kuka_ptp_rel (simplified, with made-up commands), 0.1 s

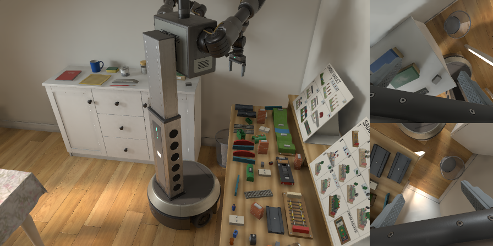R joints 117 -13 -140 102 -31 16 -158, 457 -1 1016, 0 0 -100, 0 100 0, 110. L joints -55 131 32 106 -56 13 140, 483 438 1059, 0 0 -100, 0 -100 0, 110. Torso joints 851. Base. Camera -754 -1249 1716, 45 71 -54, 84 -55 -3

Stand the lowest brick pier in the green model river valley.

SET_base({forward 0.0, left 0.0, turn_left -3.65})
